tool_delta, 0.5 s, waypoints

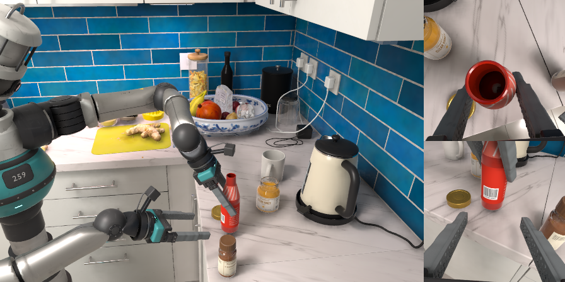R -38 577 651, 80 41 45, 49 -1 -87, 74. L 55 551 706, 52 85 -6, -11 0 -99, 50. Camera 1562, 0 45 89, 100 0 0

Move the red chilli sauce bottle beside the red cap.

R500500500 L477512509500500500490
